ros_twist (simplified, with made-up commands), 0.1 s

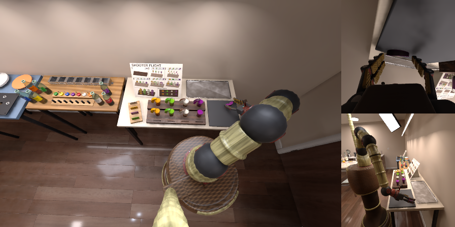R 382 -536 43, 79 0 -62, -11 98 -14, 87. Camera 32 159 1040, 41 -16 -90, -37 -93 0

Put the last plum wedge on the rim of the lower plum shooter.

twist: {linear: {x: 0.003, y: -0.003, z: -0.024}, angular: {x: 0.00, y: 0.00, z: 0.00}}
gripper: {position: 0.087}
